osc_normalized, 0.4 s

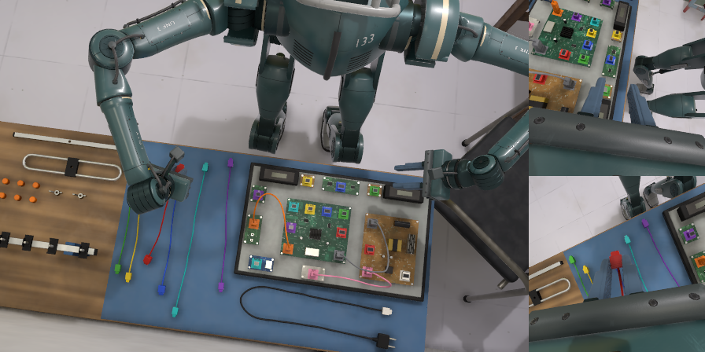R 425 -319 191, -46 9 -89, 20 98 0, 17. L 355 214 158, 1 -73 -69, -100 -1 -1, 34. Base. Camera 666 -87 1420, -21 -2 -98, -14 99 1

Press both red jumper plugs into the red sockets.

[-0.122, 0.292, 0.472, -0.074, -0.296, -0.114, 1.00, 0.000, 0.000, 0.000, 0.000, 0.000, 0.000, 0.39, 0.000, 0.000, 0.000]
